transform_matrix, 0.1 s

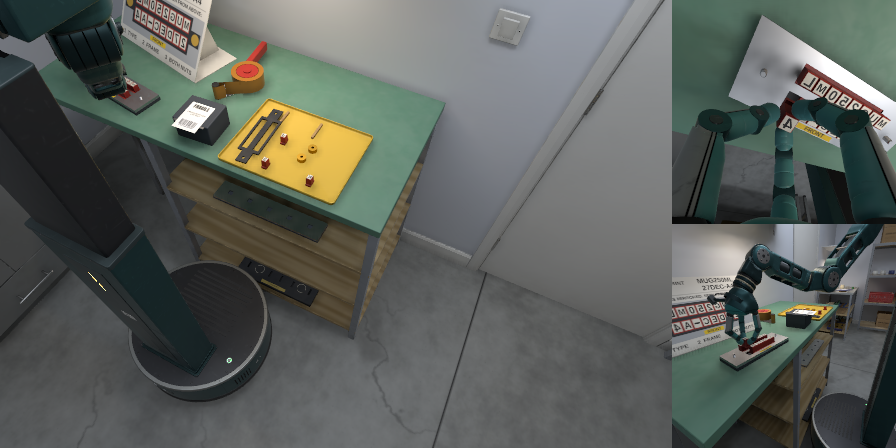R 375 490 978, 9 -1 -100, -16 -99 -1, 16, tips 0 -13 151, 15 9 153, -15 9 153. Base. Camera -354 -683 1836, 52 21 -82, 44 -90 5
matrix: 0.984 -0.156 0.090 0.375 -0.156 -0.988 -0.008 0.490 0.090 -0.006 -0.996 0.978; gripper: 0.016; thumb: 0.000 -0.013 0.151; index: 0.015 0.009 0.153; middle: -0.015 0.009 0.153
base: 0.000 0.000 0.000

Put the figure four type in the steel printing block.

matrix: 0.984 -0.156 0.090 0.373 -0.156 -0.988 -0.007 0.482 0.090 -0.007 -0.996 0.967; gripper: 0.001; index: 0.009 0.005 0.150; middle: -0.009 0.005 0.151
